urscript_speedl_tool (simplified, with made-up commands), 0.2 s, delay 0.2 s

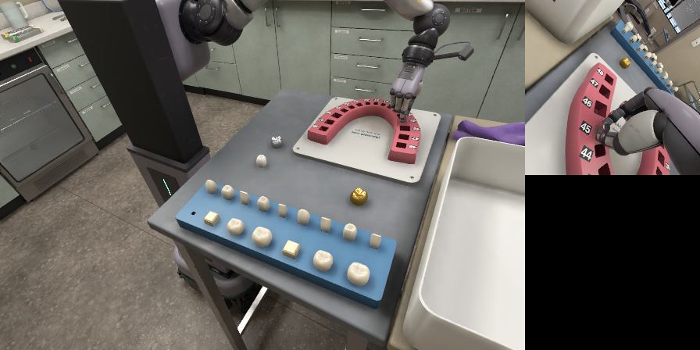R 279 423 623, 1 100 -1, -67 0 -75, 1, tips 12 30 104, 14 49 105, 6 37 53, -8 36 47. Base. Camera 477, -9 67 74, 99 13 0

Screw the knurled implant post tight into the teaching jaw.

speedl(in_tool([-0.001, -0.001, 0.001, -0.05, -0.02, 1.03]), a=5)
rq_move(255)
set_thumb([0.000, 0.000, 0.000])
set_index([0.000, 0.000, 0.000])
set_middle([0.000, 0.000, 0.000])
set_ring([0.000, 0.000, 0.000])
set_base([0.000, 0.000, 0.00])
